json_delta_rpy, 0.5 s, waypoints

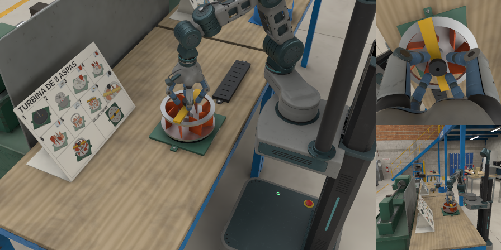R 419 161 139, 1 0 -100, 52 -85 0, 53, tips 0 -37 157, 35 0 157, 0 36 158, -36 0 158. Base. Camera -61 1186 1070, 31 -66 -68, -91 -42 -1

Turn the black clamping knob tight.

{"arm": {"position": {"x": -0.8, "y": -0.2, "z": 10.7}, "rotation": {"roll": -0.1, "pitch": 0.1, "yaw": -0.1}, "grip": 0.40, "thumb": {"thumb_x": 0.0, "thumb_y": -5.5, "thumb_z": -0.2}, "index": {"index_x": 6.1, "index_y": 0.0, "index_z": -0.1}, "middle": {"middle_x": 0.0, "middle_y": 6.5, "middle_z": -0.1}, "ring": {"ring_x": -4.9, "ring_y": 0.0, "ring_z": -0.2}}, "base": {"forward": 0.1, "left": 0.0, "turn_left": 0.0}}
